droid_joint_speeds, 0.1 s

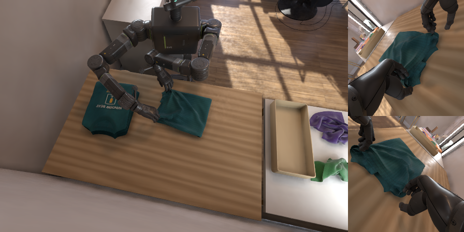R joints 89 46 -82 89 110 -64 -47, 520 -154 57, 0 0 -100, 12 99 0, 30, tips 15 24 124, 21 69 126, 4 69 125, -12 70 121, -27 72 109. L joints 102 -13 -98 108 80 -116 161, 315 -81 57, 0 1 -100, -74 -67 0, 30, tips 15 -24 124, 21 -69 126, 4 -69 125, -13 -70 122, -28 -72 109. Torso joints 208. Base. Camera 968 -4 1070, -40 -1 -92, 0 100 -1

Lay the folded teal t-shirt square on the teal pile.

[0.02, 0.00, 0.01, 0.00, 0.01, -0.02, 0.01, 0.69, 0.000, 0.000, 0.000, 0.000, 0.000, 0.000, 0.000, 0.000, 0.000, 0.000, 0.000, 0.000, 0.000, 0.000, 0.000, 0.01, -0.01, 0.01, -0.01, 0.01, -0.01, -0.01, 0.69, 0.000, 0.000, 0.000, 0.000, 0.000, 0.000, 0.000, 0.000, 0.000, 0.000, 0.000, 0.000, 0.000, 0.000, 0.000, -0.002, 0.000, 0.000, 0.00]
